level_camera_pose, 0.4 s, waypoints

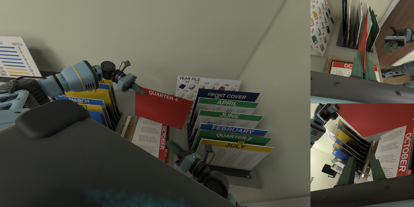R 71 483 225, -64 15 75, 62 68 40, 30. L -61 364 448, 86 40 -33, -29 -16 -94, 2. Base. Head 30 45. Camera 681, 0 71 71, 100 0 0
R518621306436515575562568540030 L485591362586540467471484406002 B500500500 E500500

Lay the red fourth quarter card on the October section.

R521606312432528567572541556030 L477583363562555444442484420000
